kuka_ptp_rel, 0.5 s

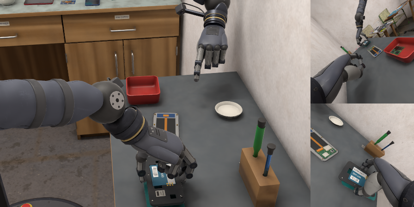R joints 25 54 -63 99 19 -40 52, 480 -265 911, 0 0 -100, 98 18 0, 64, tips 15 7 125, 24 86 125, 6 86 125, -10 42 56, -22 42 51. L joints 59 16 -93 26 -30 69 64, 571 100 939, -4 -34 -94, 12 93 -34, 0, tips 32 -78 94, 29 -110 121, 5 -41 64, -10 -38 59, -22 -37 55. Torso joints 921. Base. Camera 509 -868 1489, -6 83 -56, 100 7 -1

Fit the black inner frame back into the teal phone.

R: PTP_REL {A1 -1.06, A2 -7.02, A3 1.33, A4 1.90, A5 -5.92, A6 -8.91, A7 4.20}
R: GRIP(49.0)
R: SET_ring({ring_x 0.5, ring_y 1.1, ring_z -1.2})
L: PTP_REL {A1 0.00, A2 0.02, A3 0.00, A4 0.05, A5 0.00, A6 -0.03, A7 0.01}
